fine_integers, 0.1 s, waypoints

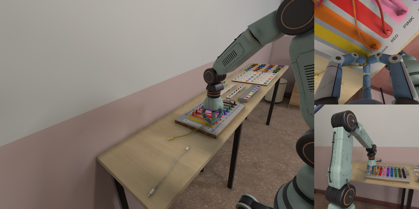R 366 -87 38, 0 0 -100, -100 -3 0, 3, tips 0 -10 132, 9 5 132, -8 5 132. Base. Camera 53 584 495, 66 -62 -42, -72 -69 -9
36562,-8688,3753,22522,-21853,-32,337,0,-961,13222,884,544,13245,-787,450,13248,0,0,0

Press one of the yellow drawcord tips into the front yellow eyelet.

36556,-8742,2625,22439,-22045,-35,1430,0,915,11732,-1606,-868,10753,1617,-960,10754,3,-3,0
